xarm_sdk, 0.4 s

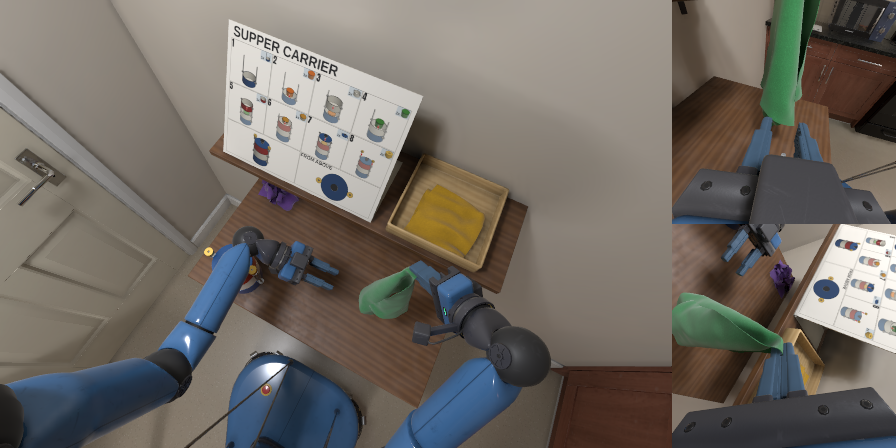R 520 -124 432, 45 64 -63, 33 54 78, 2. L 472 44 219, 13 -93 -34, -99 -13 0, 31. Base. Camera 293 -51 1037, 36 17 -92, 47 -88 2
right.set_servo_cartesian([519.8, -123.7, 431.8, 128.9, 1.8, 146.5])
right.set_gripper_position(16)
left.set_servo_cartesian([471.9, 44.2, 219.1, -179.8, -70.3, -82.5])
left.set_gripper_position(276)
base.move(0.0, 0.0, 0.0)

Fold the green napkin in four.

right.set_servo_cartesian([517.3, -124.3, 431.4, 125.5, -2.1, 153.1])
right.set_gripper_position(27)
left.set_servo_cartesian([472.0, 44.1, 219.3, -179.8, -70.3, -82.5])
base.move(0.1, 0.0, 0.0)
